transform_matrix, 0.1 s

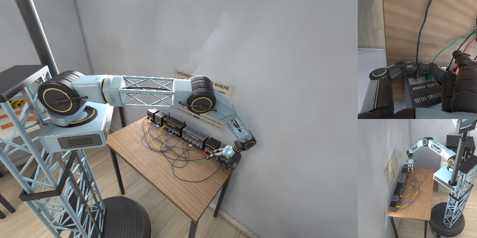R 816 6 34, -27 20 -94, -62 71 32, 0, tips 0 -13 158, 30 94 176, 0 8 160, -30 95 176. Base. Camera 323 -640 881, 22 81 -55, 97 -23 5
matrix: -0.737 -0.621 -0.265 0.816 -0.672 0.713 0.197 0.006 0.067 0.324 -0.944 0.034; gripper: 0.000; thumb: 0.000 -0.013 0.158; index: 0.030 0.094 0.176; middle: 0.000 0.008 0.160; ring: -0.030 0.095 0.176
base: 0.000 0.000 0.000

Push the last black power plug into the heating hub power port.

matrix: -0.738 -0.626 -0.251 0.820 -0.673 0.707 0.215 0.009 0.043 0.327 -0.944 0.035; thumb: 0.000 -0.008 0.155; middle: 0.000 0.001 0.156; ring: -0.030 0.095 0.177
